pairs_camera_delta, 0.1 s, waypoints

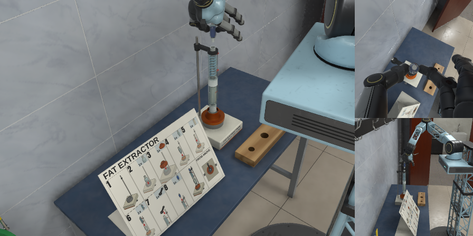R 123 -315 1177, 24 22 94, 96 11 -27, 17, tips 0 -21 175, 30 94 176, 0 19 177, -30 95 176. Camera 1033, -7 -76 -65

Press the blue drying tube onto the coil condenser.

position x=-4 y=+7 z=+7 rotation rx=-0.2 ry=-0.4 rz=+0.2 grip=-14 thumb thumb_x=+0 thumb_y=+23 thumb_z=-11 index index_x=+0 index_y=+0 index_z=+0 middle middle_x=+0 middle_y=-39 middle_z=-21 ring ring_x=+0 ring_y=+0 ring_z=+0
